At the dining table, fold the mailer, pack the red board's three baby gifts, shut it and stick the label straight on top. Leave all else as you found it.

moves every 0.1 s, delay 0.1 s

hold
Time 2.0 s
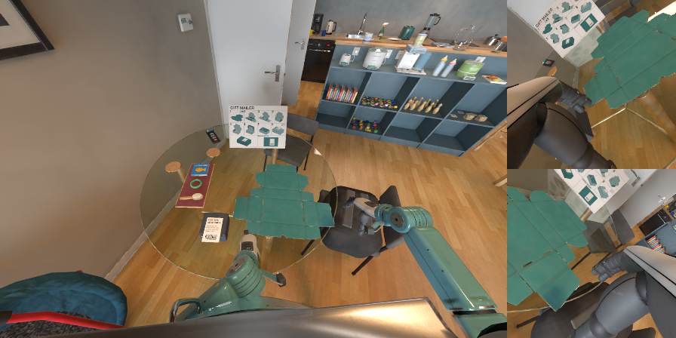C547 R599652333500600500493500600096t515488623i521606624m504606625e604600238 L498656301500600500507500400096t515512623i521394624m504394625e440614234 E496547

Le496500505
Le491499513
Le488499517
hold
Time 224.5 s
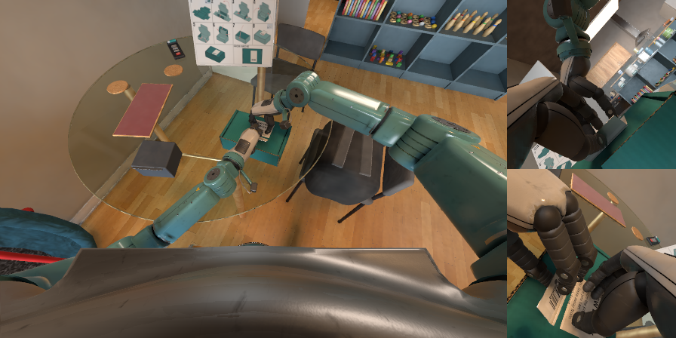C562 R509620361500600500415500553030t514524625i521570625m504569625e584566303 L505617349528566570467575443007t515465624i521443624m505444625e428608253 E500562

Ri500499500 L500500500t500502499i500498500m500497500
Rm500502501 L499500497t500504500i500497501m500495500
Rt503501500 L497500494t500504500i500497501
Rt503501500m499503501 L496498491i500498501
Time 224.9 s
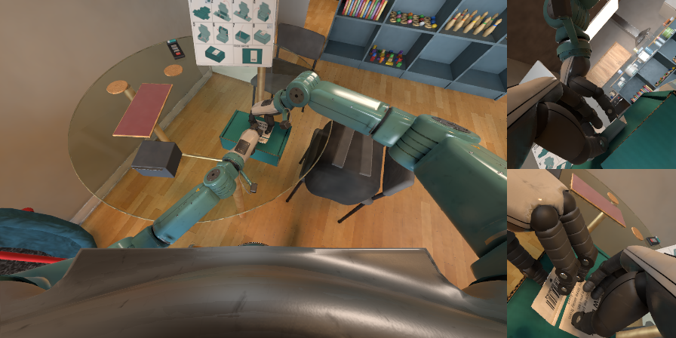C562 R508620361500600500415500553030t516524624i521569625m504568625e584566302 L504617347528566570467575443015t515470624i521440625m505440625e428608252 E500562

L496498490t500501500
Ri500501500 L495497487i500499500
Rt498501500 L494496486t500501500i500498500m500498500
L490493490
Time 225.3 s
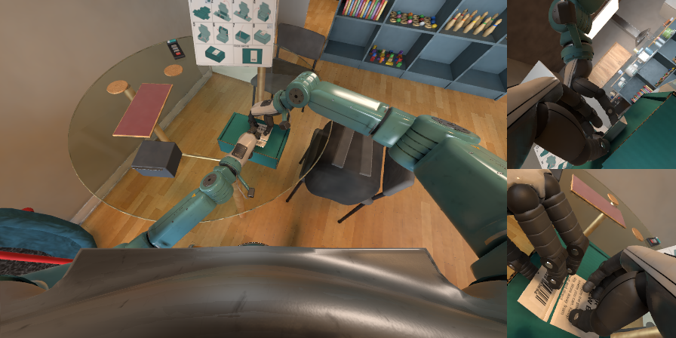C562 R508619360499600500415499553029t520525624i521569625m504569625e584566302 L502616343528565570467575443018t516472624i521439625m505439625e425608248 E500562

Rt495500500 L484490496t499502500i500496500m500497500
Rt495499501m500503502 L477487502i500497500
Rt494498501 L471486507t497503500i500497500m500497501
L469486510t496502499i500497500m500497500e468486511
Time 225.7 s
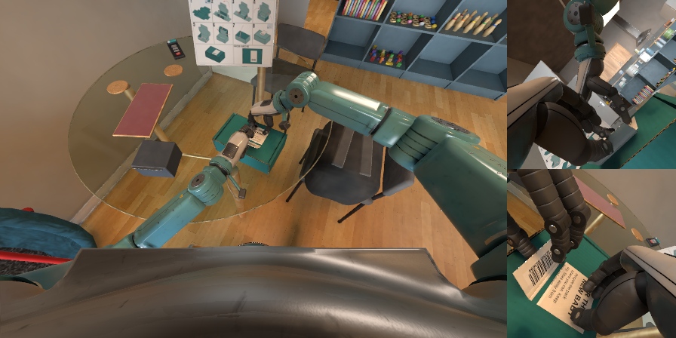C562 R508619360499600500415499553027t518528624i521569625m504571626e584566303 L494612343528566570467575443026t519477625i521435625m504435625e417606249 E500562

Rt494495500m500501501 L472486511t495499499i500498500
Rm500500501 L481490507t494497498
Rt494492501m500498500 L491495503t494495499
Rt498496501 L499499501t500496500
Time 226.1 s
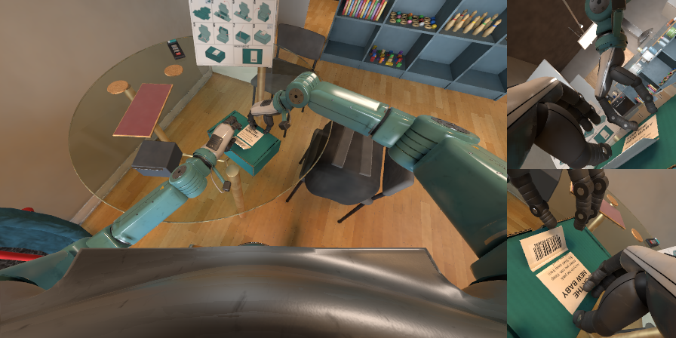C562 R508619361499600501415499553030t514526624i521570625m504572626e584566303 L486609346528565570467575443028t513476624i521433625m504433625e409602252 E500562

Rt499496501m500498500
R504509500 L497499500t502503500i500496500m500496500
R502506500t499495501m500497500 L479491496500498500500t501509500i500490500m500490500
R500501500 L459481491500496500500t500511500i500489500m500488500
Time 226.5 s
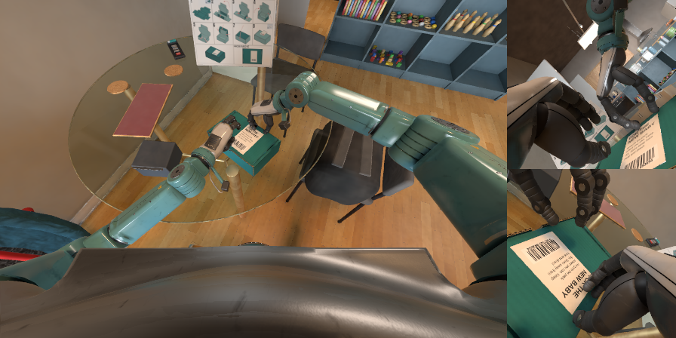C562 R508619360499600500415499553030t514526624i521570625m504571626e583566303 L483607345527566571467575443034t515478624i521429626m504429625e406601251 E500562

R500496500t499494501 L448479487500495500500t500508500i500492500
R498490497500502500500t500495500m500498500 L446482486500494500500e459474476
R483488485500510500500t501500499m500500499 L445485486500494500500
R466492471500518500500t502503499 L446488487500494500500
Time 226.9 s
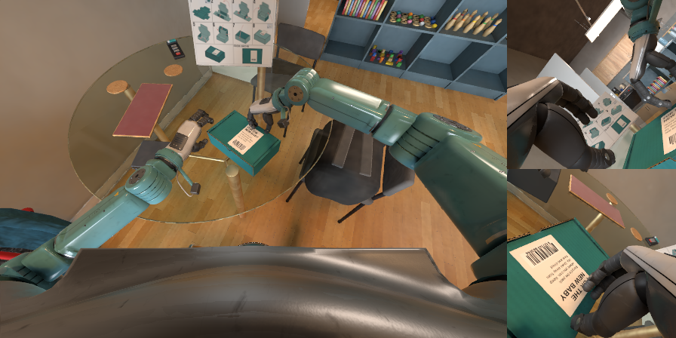C562 R505616358500600500419500558033t514521625i521570625m504568626e583565303 L460599340521566572472575440049t515485624i521421626m504420625e388590241 E500562

R458498464500522500500m500501500 L455491489500495500500
R460503466500522500500t501502500 L467494492
R474511479500514500500 L483497496500498501500
R489517490 L494500499
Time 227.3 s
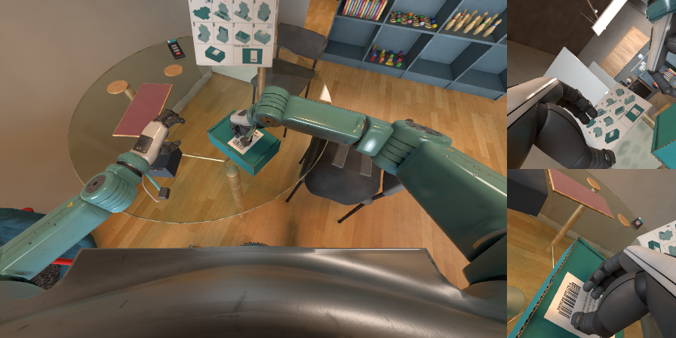C562 R490617345500600500437500578031t515524624i521570625m504569625e575571303 L446596336518566573474575439050t515485624i521421626m504420625e381582233 E500562

R498514498500501500500
R500504500
R500494500
R503484499t500497500i500503500m500504500
